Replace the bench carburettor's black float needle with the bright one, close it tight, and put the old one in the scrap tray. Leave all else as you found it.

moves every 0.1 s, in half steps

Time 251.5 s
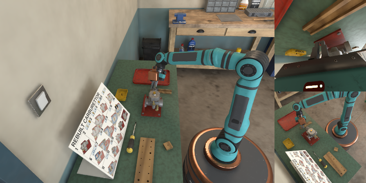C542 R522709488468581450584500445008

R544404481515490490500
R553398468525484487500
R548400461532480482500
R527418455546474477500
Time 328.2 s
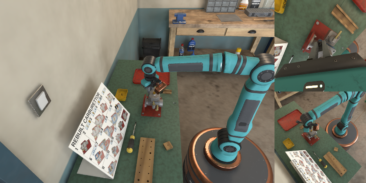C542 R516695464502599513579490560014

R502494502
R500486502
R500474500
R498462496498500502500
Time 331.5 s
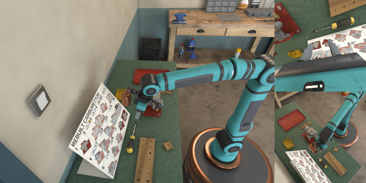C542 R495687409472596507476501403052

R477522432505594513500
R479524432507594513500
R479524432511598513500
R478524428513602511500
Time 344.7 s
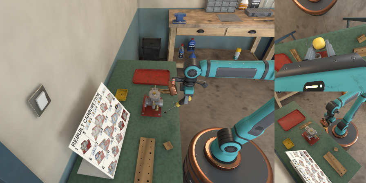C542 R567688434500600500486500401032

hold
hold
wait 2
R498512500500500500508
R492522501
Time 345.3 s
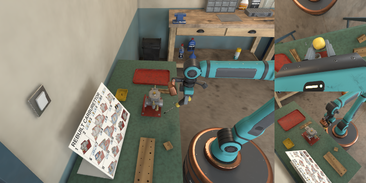C542 R567690434500600499486499401033

R480516502
R468496503500500500508
R456476505
R450464505
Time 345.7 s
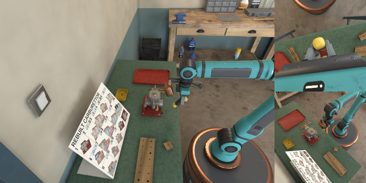C542 R561689435500600499486500401033

R443458508
R435456509
R429460510
R425464510
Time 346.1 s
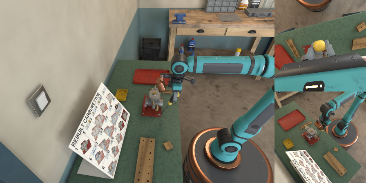C542 R549682436500600499486499401032

R427472510500500500508
R429478510
R439486509
R450490507
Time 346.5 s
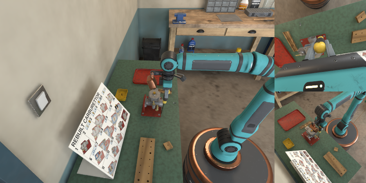C542 R537679438501600499486499401032

R464494504
R476496503
R486498501
R496498500500500502500
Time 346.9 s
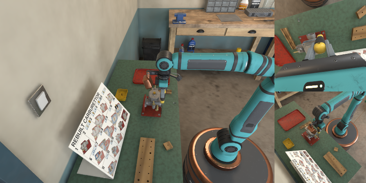C542 R533679438501600499486499401032

hold
hold
R502496500500500502490
R500498500
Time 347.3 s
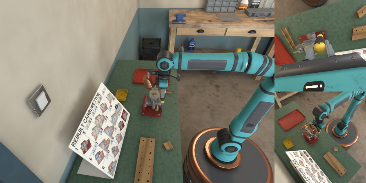C542 R533679438500600499486499401031

R500502500
R502508500
hold
hold
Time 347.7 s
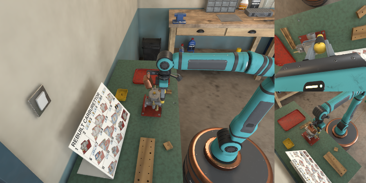C542 R533679438500600499486499401031

hold
hold
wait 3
R506492499
R510472499
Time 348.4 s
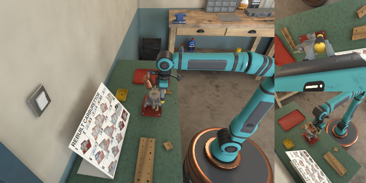C542 R533679438500600499486499401031

R512438499
R512406499
R506382499502494500500
R502368502504490498500
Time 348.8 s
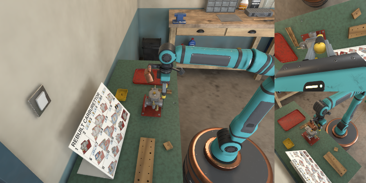C542 R534665438499600500487500401031

R498366504506484497500
R493374511506482497500
R482400522508478497500
R466426536508476497500
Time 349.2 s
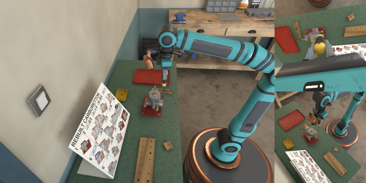C542 R533644440501600503497503400031

R447458554508474497500
R435480567508474497500
R433500570510472497500
R438510561510472497500
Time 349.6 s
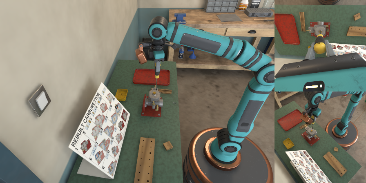C542 R523639450502600508513508401031

R454522541510476497500
R468532522508480497500
R485538510506486497500
R496542504
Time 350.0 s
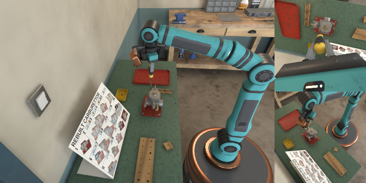C542 R516644456502599513526512404031

R503536506
R504528504
R502514502
hold
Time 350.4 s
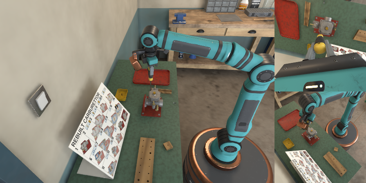C542 R516650457502599514527512405031

hold
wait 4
R504498502498500500500
R506500503
R506502503
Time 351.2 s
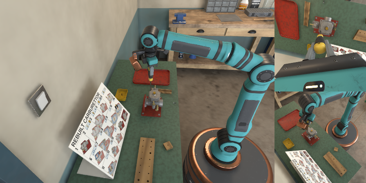C542 R516650457502599513527512405031

R506504501
R504506500
R502506500
hold
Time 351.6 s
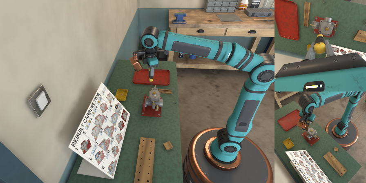C542 R516651457502599513527512405031

hold
hold
hold
hold
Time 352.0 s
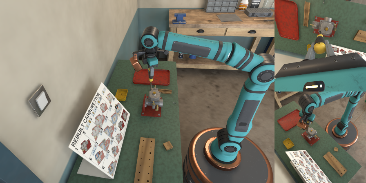C542 R516651457503599513527512405031

hold
hold
hold
hold
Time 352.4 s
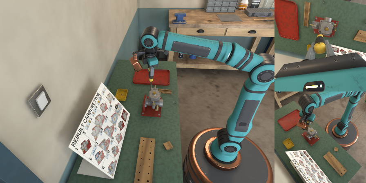C542 R516651457503599513527512405031

hold
hold
hold
hold
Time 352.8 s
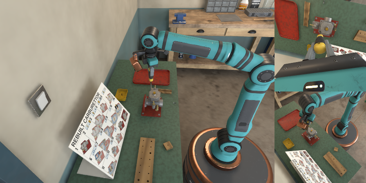C542 R516651457503599513527512405031

hold
hold
hold
hold
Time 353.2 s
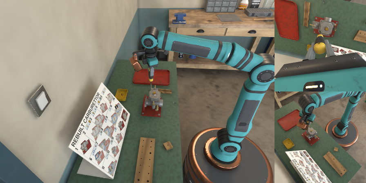C542 R516651457503599513527511405031

hold
R502496500
R502492500
hold
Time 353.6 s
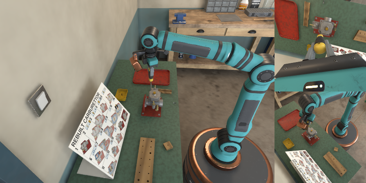C542 R516651457503599513527511405031

R502494500
R502500500
R502506500
hold
